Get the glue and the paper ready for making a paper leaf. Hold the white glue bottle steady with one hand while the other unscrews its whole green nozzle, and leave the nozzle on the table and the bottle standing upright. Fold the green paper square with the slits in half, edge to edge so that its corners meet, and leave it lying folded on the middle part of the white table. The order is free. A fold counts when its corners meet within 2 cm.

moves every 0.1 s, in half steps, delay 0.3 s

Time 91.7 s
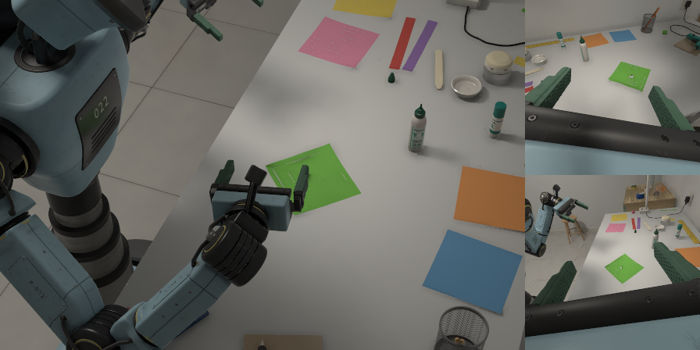C547 R494748488521522595598492480110e429789434 L481774617570532436429520433110e397810629

hold
R500496500 L500496500
R500482500e500482500 L500484500e500482500
R500466500e500466500 L500466500e498466498
R500454500e500454500 L500454500e502454502
R500448500e504452499 L500446500e502452509
R500448500e504452499 L500450500e503454507
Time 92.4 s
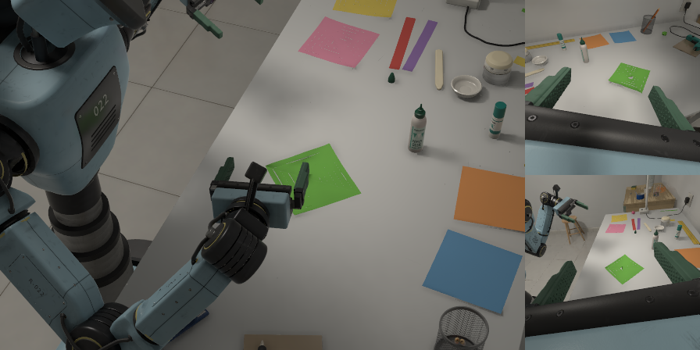C547 R494744488521522595598492480110e430785434 L481770617570532436429520433110e397806629

R500456500e500456500 L500456500e500458500
R500460500e498458500 L500458500e500458498
R500460500e498460500 L500460500e498458498
R500464500e498462502 L500464500e497462495
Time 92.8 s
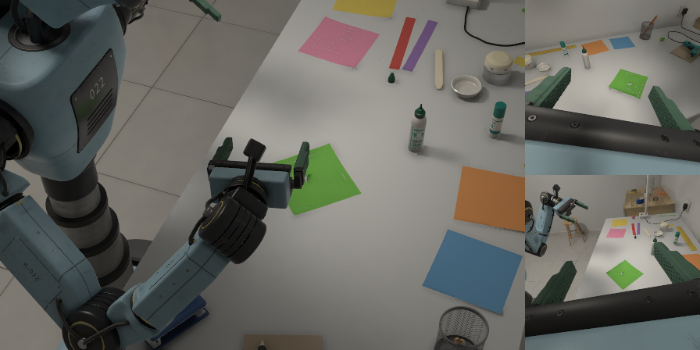C547 R494733488521522595598492480110e430775434 L481759617570532436429520433110e398796631

R500476500e495470503 L500476500e496468489
R500490500
hold
hold
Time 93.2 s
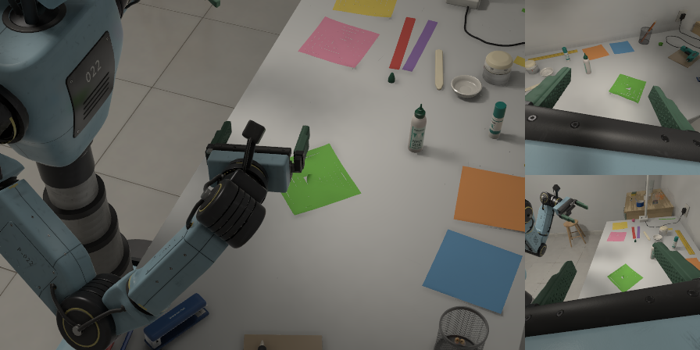C547 R494726488521522595598492480110e430767434 L481751617570532436429520432110e397787629

hold
hold
R502512509493500503497 L516506493500498500496
R506526518485500505490 L536516483498494502490
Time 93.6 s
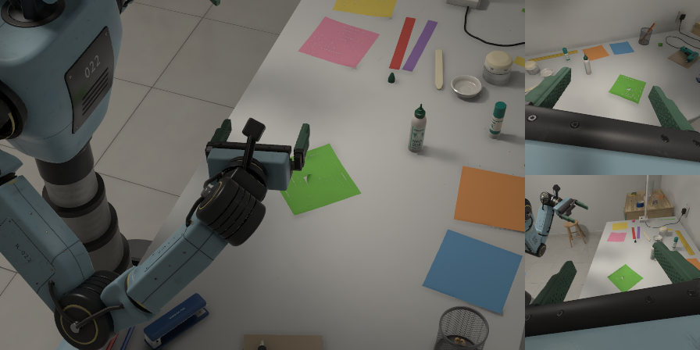C547 R494726488521522595598492480110e429767434 L481751617570532436429520432110e397787629

R510542527474502507500 L557526476496490501500
R512554531468502507494 L568536470496486501493
R513558536467502509500 L573542467495486503500
R513558536465502509493 L575544465495486503494
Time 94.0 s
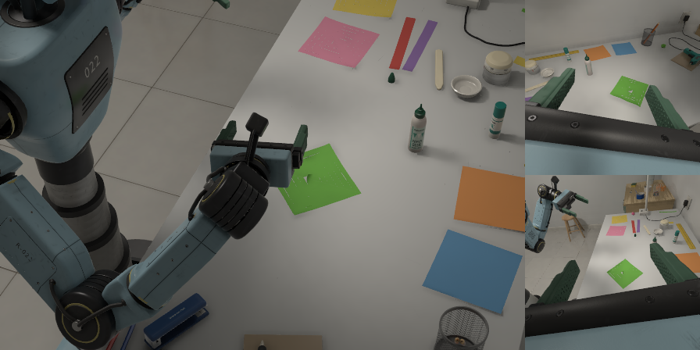C547 R495731491521533592598493480100e430765434 L488755614572531438432518429100e400789627

R513560536465502509500 L577548468495486503500
R513558534465502509493 L575550467495486503495e537528453
R513558534465502511500 L572552469496486501500e536526447
R512556531465502511494 L572554469496486501500
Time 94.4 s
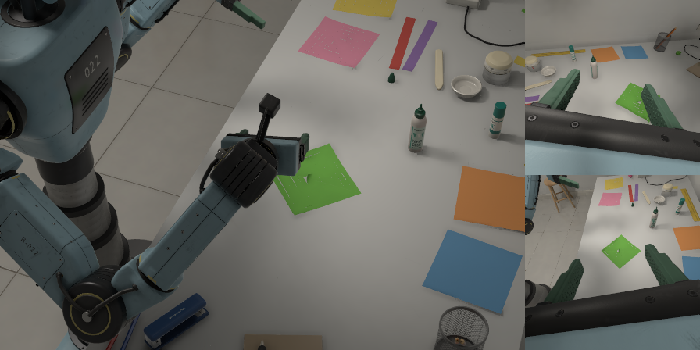C547 R498744499519556580598494481087e434761435 L505764607578530444439514422087e407795621

R511556533465502509500 L570556468495486503500
R511556533465502509493 L568556470495486503500
R511556533465502509500e533486538 L566560470495486503500
R513554532465502509494 L566562471496486501497
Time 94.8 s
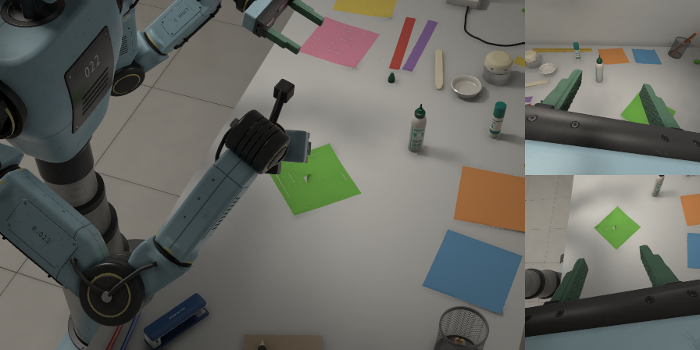C547 R501757507515576563598496481074e440757439 L520775600582529451447510416082e415799610

R512554531465502509500 L566562471496488501500
R512552531465502509493 L564564471496488501500e532504446
R511552533467502509500 L563566473495488503500e533502444
R511552533467502509493e532464550 L561566473495488503500
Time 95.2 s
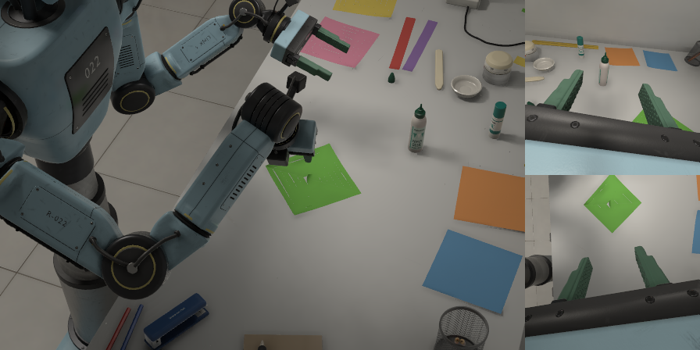C547 R503769514510591540598498480061e447753448 L535788594586528458455506411079e422802599

R510552531465502509500e531462554 L559566474496488501500
R510548529465502509497 L556564478496488501500
R509540524474502507500e522476560 L545552481498490502500
R506528518481500504500e514474540 L532538487498494502500
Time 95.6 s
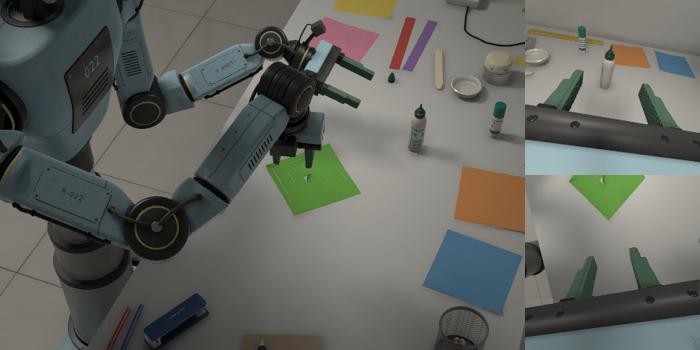C547 R506781520504599515598499479047e454746459 L549801588589527464462502407079e429803589

R503514507489500502500e508482520 L516520491
hold
L500502500
hold
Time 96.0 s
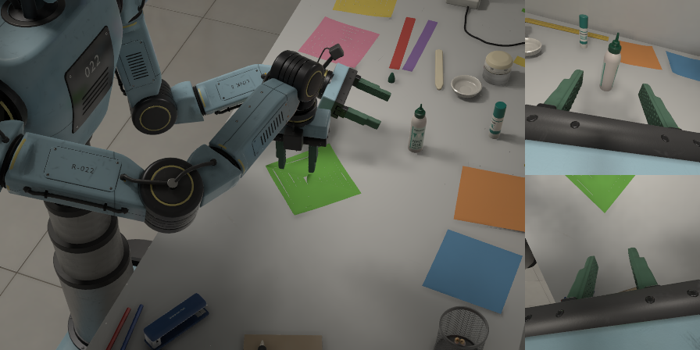C547 R507787524500600500598500479044e457742469 L556810584591527468467500406079e434802585

E498499
E482492
E457480
E435469
E432468
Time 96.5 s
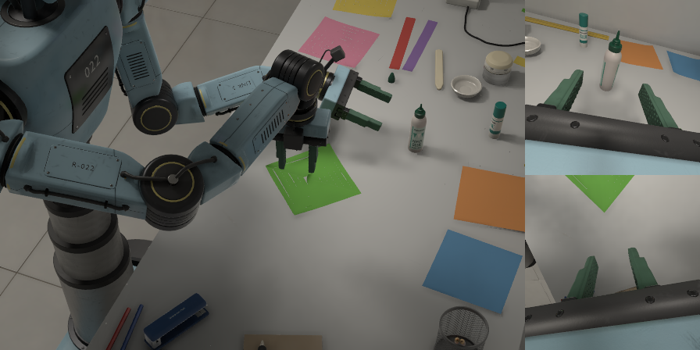C547 R507787524500600500598500479044e457742469 L556810584591527468467500406079e434802585

E451477
hold
hold
hold
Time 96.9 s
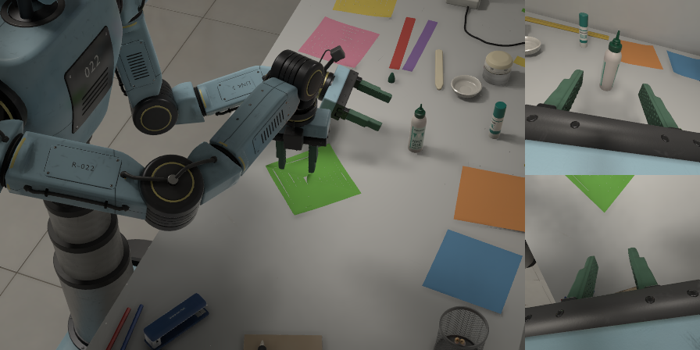C547 R507787524500600500598500479044e457742469 L556810584591527468467500406079e434802585

hold
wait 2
R500500502500546500500 L514508497500498500497
R500500502500592500500e502494500 L527516493
R500500500500608500500 L545526488500500500493
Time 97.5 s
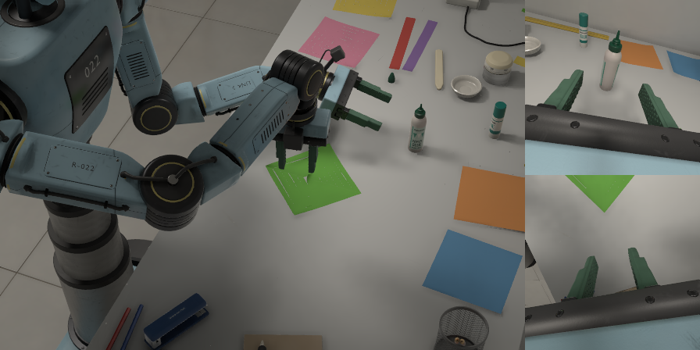C547 R507787524500600500598500479044e457742469 L556810584591527468467500406079e434802585

R502500498500610500500 L555534485
R500500500502610500500e502496500 L561534484500500500494
R500500500500610500500 L559532482
R500500500500610500500 L551524485502498500494
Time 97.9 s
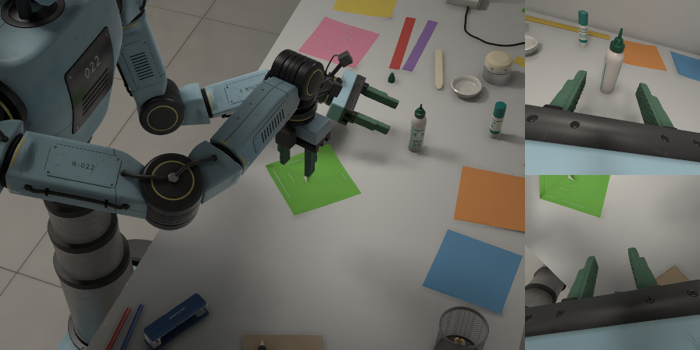C547 R507787524500600500566500425044e457742469 L563814582591527468467500406071e442801586

R498500502500612500500 L543518488
R500500500500610500500e500500500 L533512489500500500497
R500500500500602500500e504486496 L524508494
R500500498500566500500 L512504497
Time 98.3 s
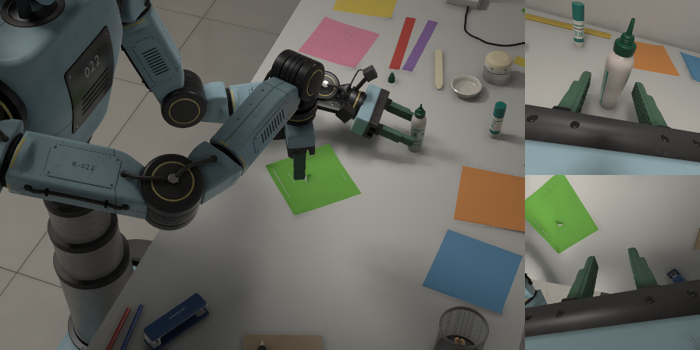C547 R507787524500600500489500401044e457743470 L576820578591527469467500405059e453797587

L504500498
hold
L500500500500500502494
hold
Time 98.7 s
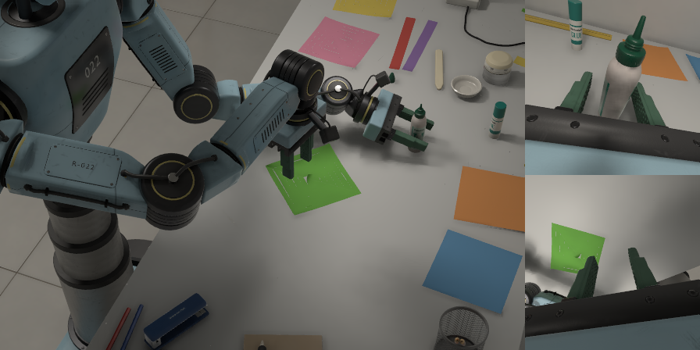C547 R507787524500600500435500424044e457741469 L580822577591527468467500406056e457796587

L500500500500500500494
hold
L500500500500500500494
L500500500
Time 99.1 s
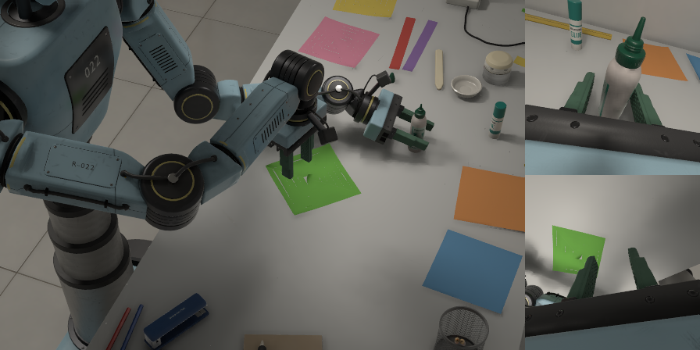C547 R507787524500600500435500424044e457741469 L580822577591528468467500406044e457796587

L500500500500500500494
hold
L500500500500500500494
hold
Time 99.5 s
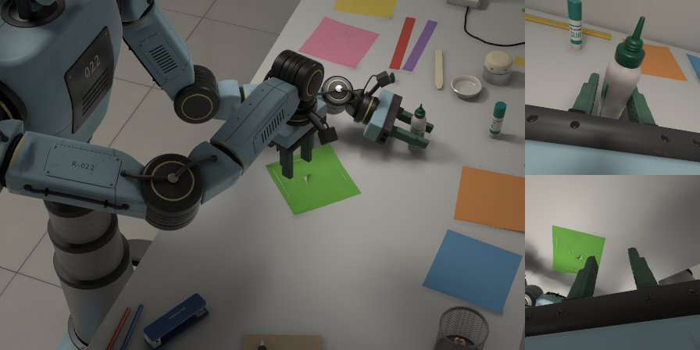C547 R507787524500600500435500424044e457741469 L580822577591528468467500406032e457796587

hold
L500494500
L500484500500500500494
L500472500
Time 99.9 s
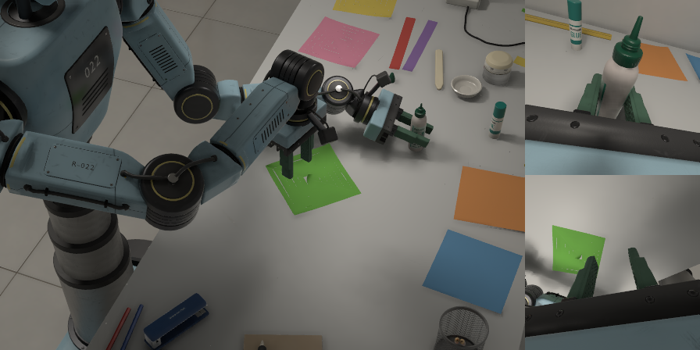C547 R507787524500600500435500424044e457741469 L580822577591528468467500406031e457796587

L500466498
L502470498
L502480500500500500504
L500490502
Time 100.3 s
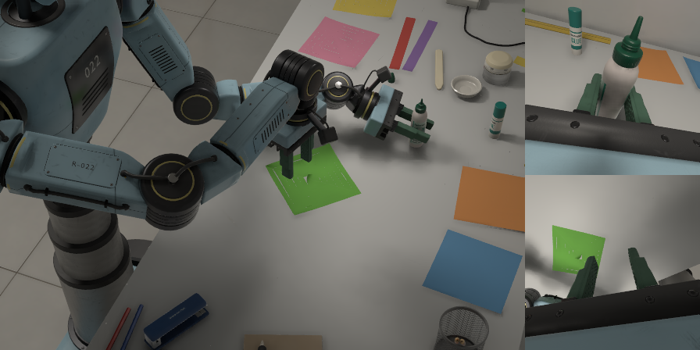C547 R507787524500600500435500424044e457741469 L580817577591528468467500406032e456796586

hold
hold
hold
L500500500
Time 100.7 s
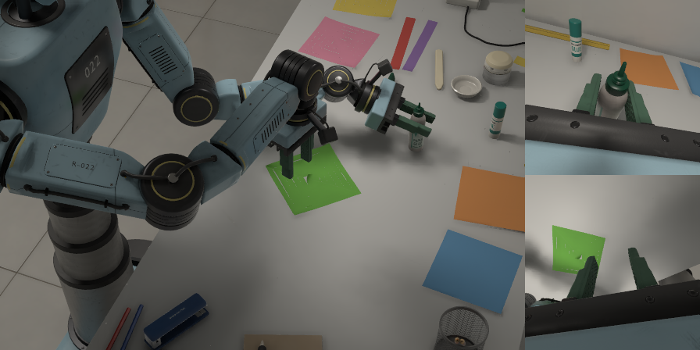C547 R507787524500600500435500424044e457741469 L580814577591528468467500406032e456796585

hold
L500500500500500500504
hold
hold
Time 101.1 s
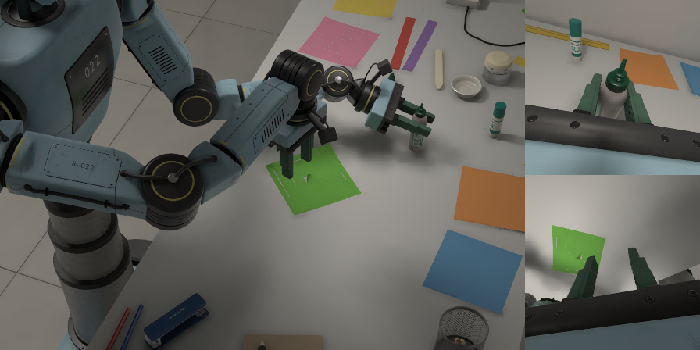C547 R507787524500600500435500424044e457741469 L580814577591528468467500406030e456796585

L500500500500500500516
hold
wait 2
L500508500
L500524500
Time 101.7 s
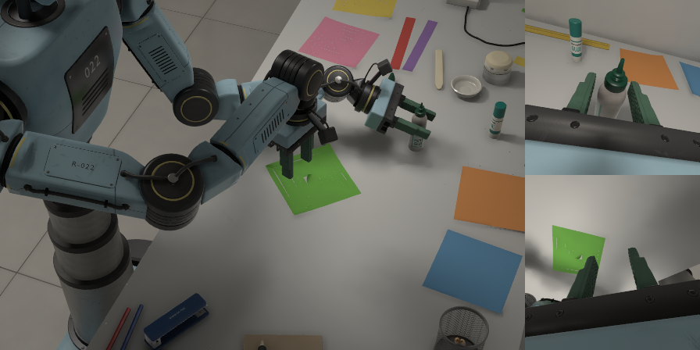C547 R507787524500600500435500424044e457741469 L580814577591528468467500406046e456796585

L500534500e502498504
L502538500e504498504
L502528500
L500514502
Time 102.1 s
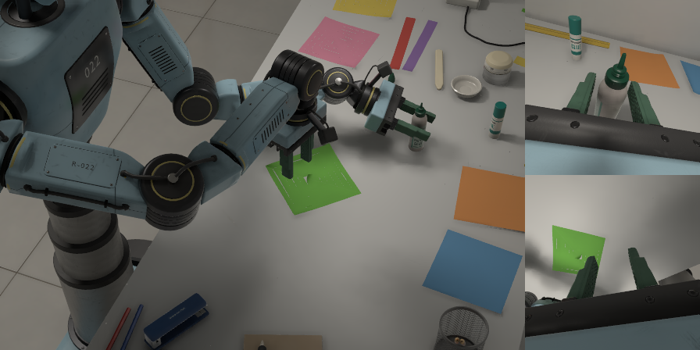C547 R507787524500600500435500424044e457741469 L580817577591528468467500406046e457796586

hold
hold
L500500500500500500493
hold
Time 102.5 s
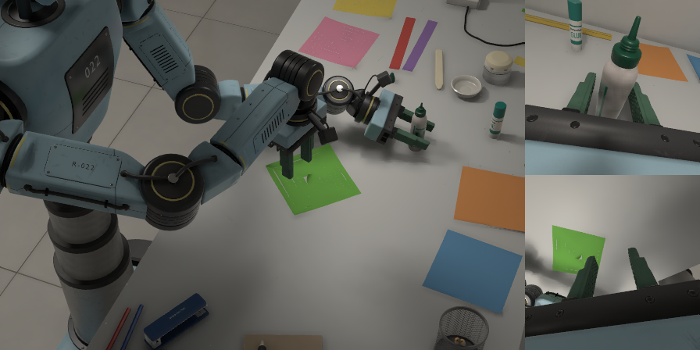C547 R507787524500600500435500424044e457741469 L580822577591528468467500406046e457796587

L500500500500500500493
hold
L500500500500500500493
hold
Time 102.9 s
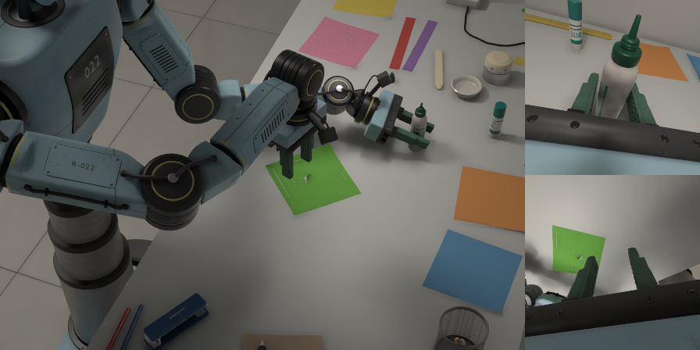C547 R507787524500600500435500424044e457741469 L580822577591528468467500406035e457796587

L500500500500500500493
hold
hold
hold
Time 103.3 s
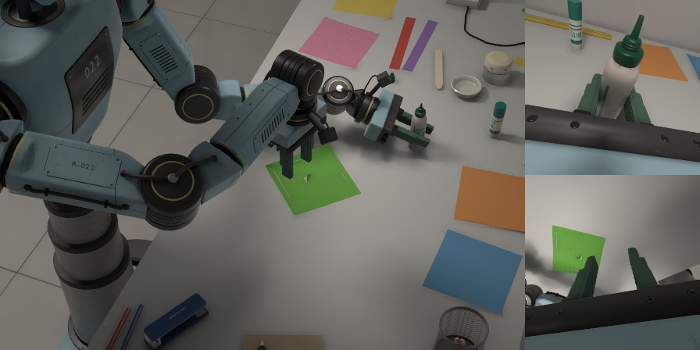C547 R507787524500600500435500424044e457741469 L580822577591528468467500406030e457796587

L500484498
L500468498
L500462500
L500466500
L500480500
L500492500
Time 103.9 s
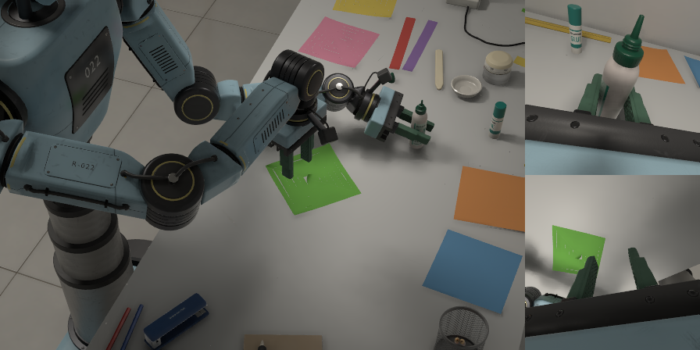C547 R507787524500600500435500424044e457741469 L580818577591528468467500406030e457796585

hold
hold
R500500500500544500500 L485500485500506500500
R500500500500588500500 L465500467500512500500
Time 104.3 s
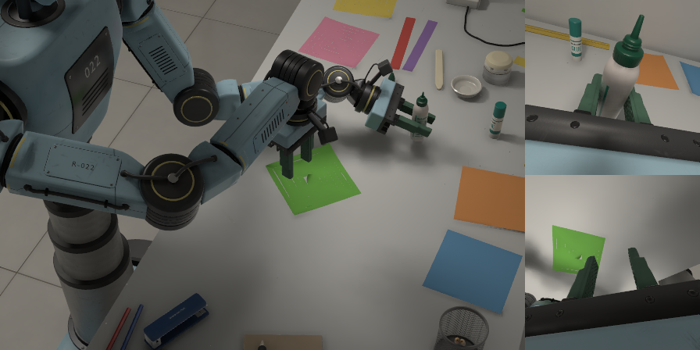C547 R507787524500600500435500424044e457741469 L580814577591528468467500406030e457796585

R500500500500604500500e500500502 L443500449500520500500
R500500500500606500500 L428500437500526500500e445516497
R500500500500606500500e500500500 L421500431500528500500e443516497
R500502500502598500500 L421502427498530500500e446514501
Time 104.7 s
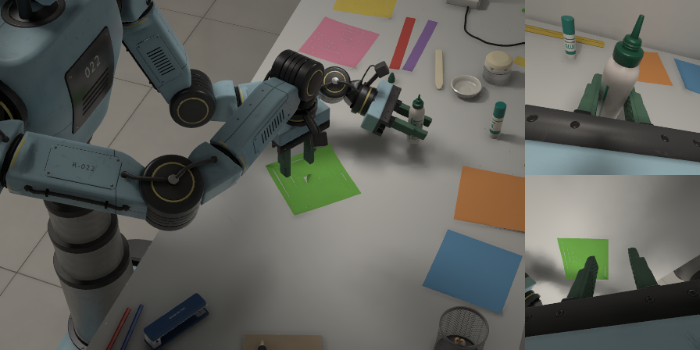C547 R507787524500600500410500457044e457742469 L575814572589528463462500408030e451798585

R500498500500562500500 L421500429498530500500
R500500500 L419500429500530500500
R500500500500502500500 L417500430500528500500
L417500430500528500500
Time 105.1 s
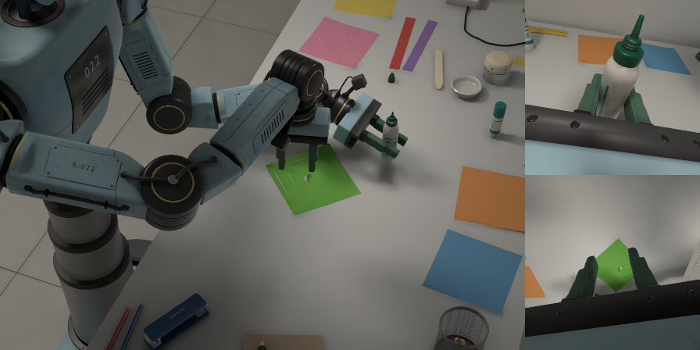C547 R507787524500600500404500528044e457743469 L558814558579528446443500418030e439801584

L419500431498530500500e458504500
L419500431498530500500
L417500432500530500500
L417500432500528500500
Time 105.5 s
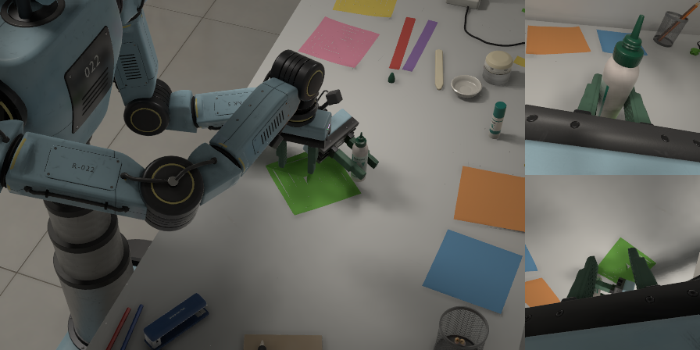C547 R507787524500600500405500532044e457743469 L540814543567528431428500431030e429803585

L417500434500528500500e468498497
L420500437500528500500e471498495
L435500448500524502500
L452500462498516502500
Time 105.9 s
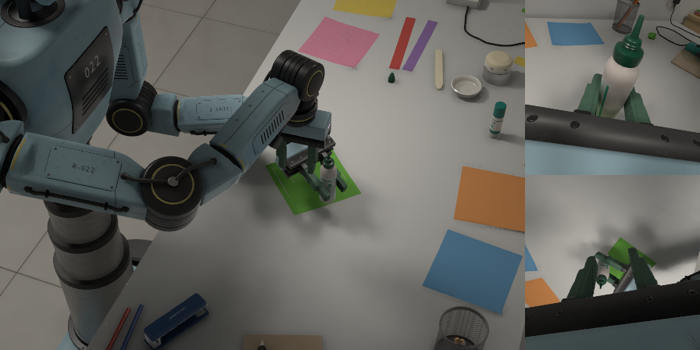C547 R507787524500600500405500532044e457743469 L523814528550528418415500448030e420802585

L476500480498510500500
L491502495500504500500
L500500500
hold
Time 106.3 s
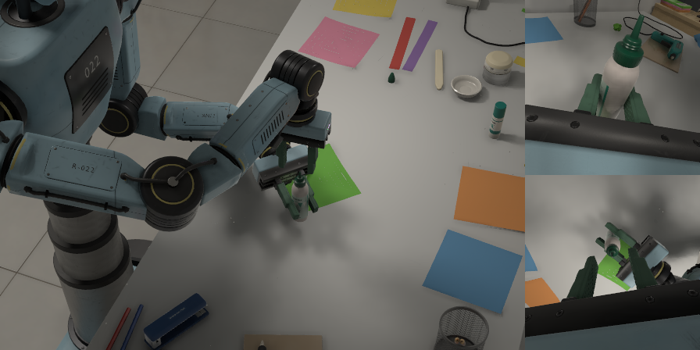C547 R507787524500600500405500532044e457743469 L510813518538527411408500461030e417802585

R500502500500500500497
R500510502
R498520502500500500497
R496534504
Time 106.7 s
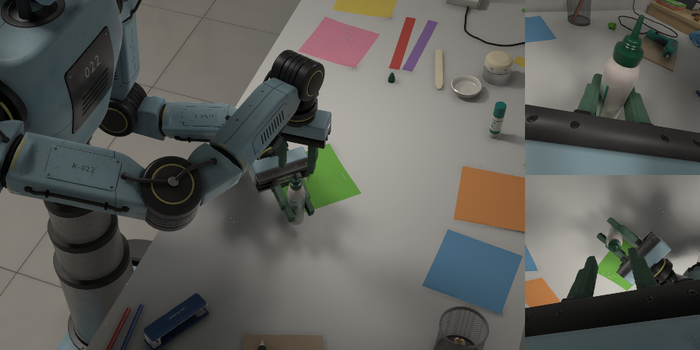C547 R507787524500600500405500532042e457743469 L510813518537528411408500462030e417802585

R496544504
R498542504
R500532502
R500524500
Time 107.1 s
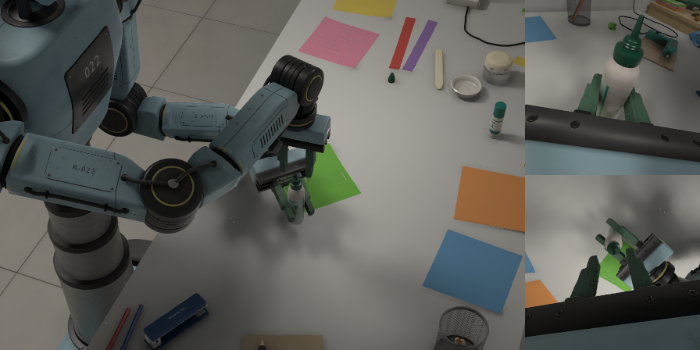C547 R506793525500600500405500532038e456746470 L510813518537528411408500462030e417802585

R500518500
hold
hold
R500500500500500500462
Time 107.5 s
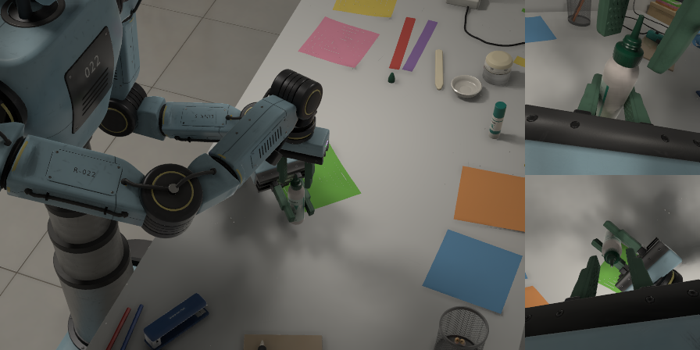C547 R506799525500600500405500532038e455749471 L510813518537528411408500462030e417802585

hold
hold
R498500500
hold
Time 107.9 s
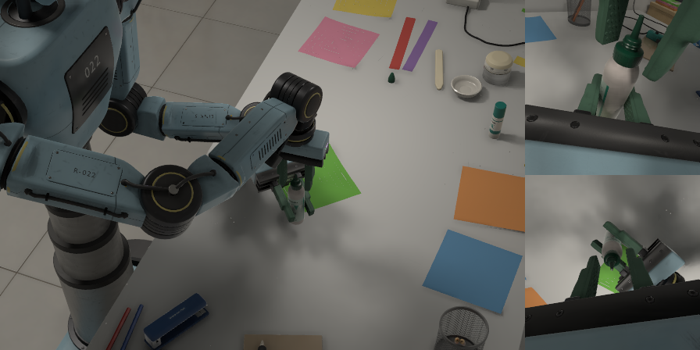C547 R506800525500600500405500532026e455749471 L510813518537528411408500462030e417802585

hold
hold
R500500500500456500500
R500500500500410500500
R498498500500390500500
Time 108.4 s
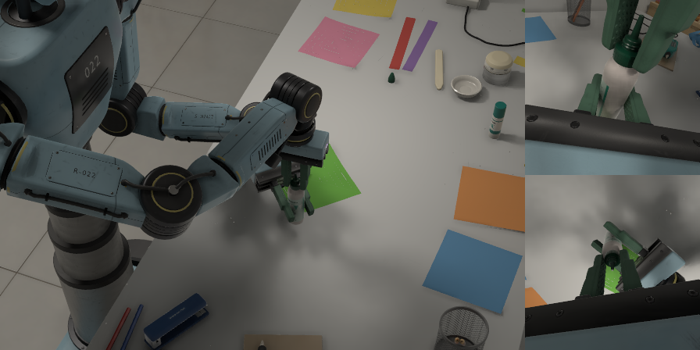C547 R506800525500600500405500532021e455749471 L510813518537528411408500462030e417802585

R498498500500390500500
R500500500498392500500
R500498500498392500500
R498498500500392502500
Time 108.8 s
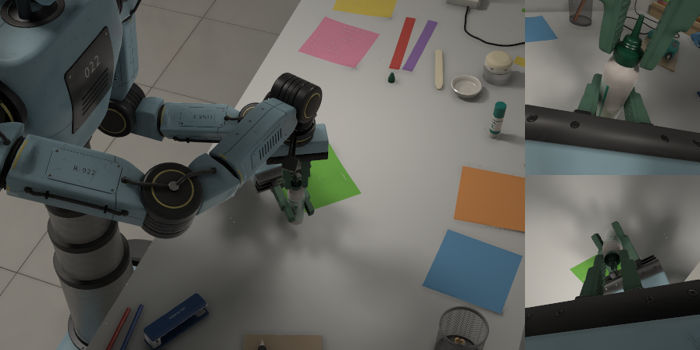C547 R506800525500600500404500470021e456746469 L510813518537528411408500461030e417802585

R498500500500392502500
R498500500500392500500
R498498500500392500500
R498498500498392502500
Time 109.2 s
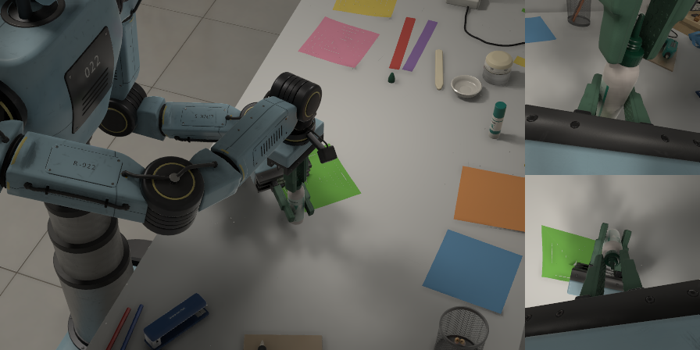C547 R506800525500600500455500411021e457742469 L510813518537528411408500462030e417802585

R500500500498392502500
R500500500500392500500
R498498500500392500500
R498498500498392500500
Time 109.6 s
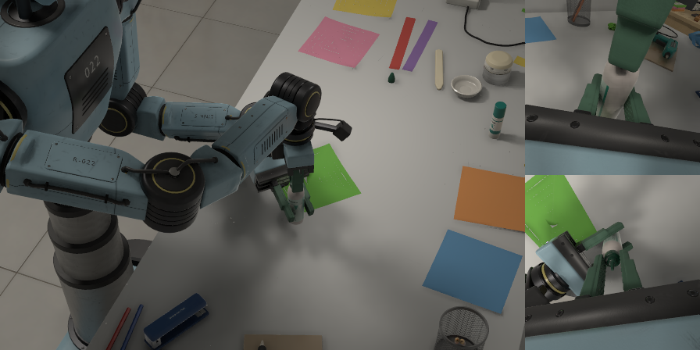C547 R506800525500600500534500406021e458740469 L510813518537527411408500462030e417802585

R498500500498392500500
R500500500498392500500e500498502
R500500500498394502500
R500500500498394502500
